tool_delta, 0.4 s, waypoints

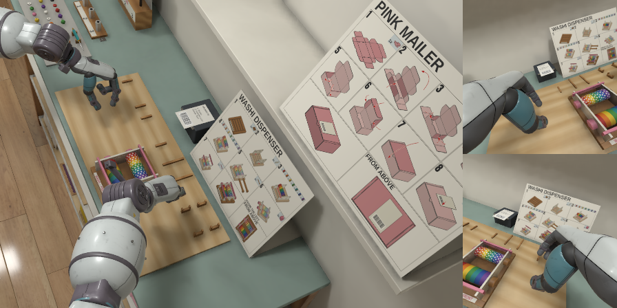R -22 1224 763, -14 95 27, 88 -1 47, 55, tips 21 21 153, 30 96 155, 6 96 154. L -209 1234 1108, 15 95 -27, -88 0 -48, 14, tips 21 -34 153, 23 -82 155, 9 -55 92. Base. Camera 1388, 12 79 61, 99 -16 0

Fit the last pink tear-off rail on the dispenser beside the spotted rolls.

R496499500501500500500t500500500i500500500m500500500 L499499501500500500501t500500500i500500500m500500500 B500500500
